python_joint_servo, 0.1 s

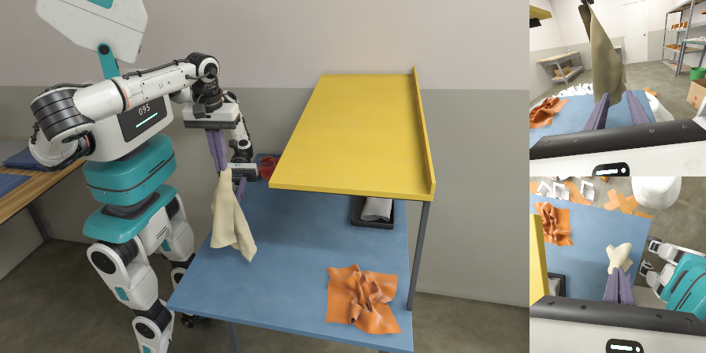R joints 124 27 -103 96 123 -87 148, 423 -77 364, -1 7 -100, -99 -14 0, 2. L joints 26 58 -63 117 137 -22 -93, 366 21 160, 20 -95 -22, -98 -21 0, 40. Torso joints 409. Base. Camera 887 -815 841, -36 77 -52, 92 37 -9
right.servo_j([2.169, 0.463, -1.799, 1.674, 2.145, -1.517, 2.577])
right.gripper.move(0.002)
left.servo_j([0.454, 1.021, -1.102, 2.035, 2.392, -0.391, -1.628])
left.gripper.move(0.040)
torso.move(0.409)
base.move(0.000, 0.000, 0.000)

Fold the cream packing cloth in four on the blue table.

right.servo_j([2.170, 0.462, -1.799, 1.674, 2.145, -1.517, 2.578])
right.gripper.move(0.000)
left.servo_j([0.447, 1.030, -1.139, 2.110, 2.351, -0.293, -1.596])
